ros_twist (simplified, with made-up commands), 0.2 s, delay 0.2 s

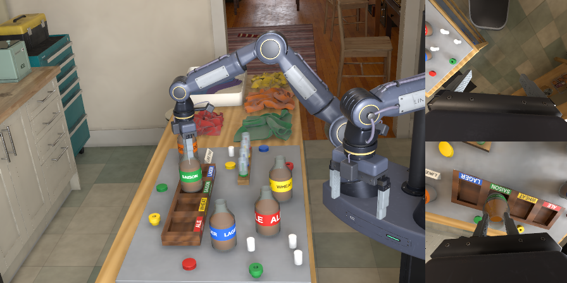R 376 -598 1050, 0 0 -100, 38 92 0, 35. L 429 119 1189, 0 0 -100, 0 100 0, 110. Base. Camera 1246 708 1829, -54 -72 -43, -77 63 -9

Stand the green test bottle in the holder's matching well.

right_twist: {linear: {x: -0.002, y: 0.003, z: -0.009}, angular: {x: 0.00, y: 0.00, z: 0.00}}
right_gripper: {position: 0.022}
left_twist: {linear: {x: 0.000, y: 0.000, z: 0.000}, angular: {x: 0.00, y: 0.00, z: 0.00}}
left_gripper: {position: 0.110}
cmd_vel: {linear: {x: 0.000, y: 0.000}, angular: {z: 0.00}}
